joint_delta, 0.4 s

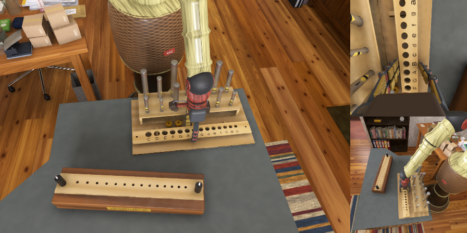R joints 13 37 35 81 0 27 -78, 603 -130 34, -1 0 -100, 91 -41 -1, 61. Torso joints 306. Camera 1012 -478 860, -49 32 -81, 52 85 2

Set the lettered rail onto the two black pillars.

R501499501502503495496483
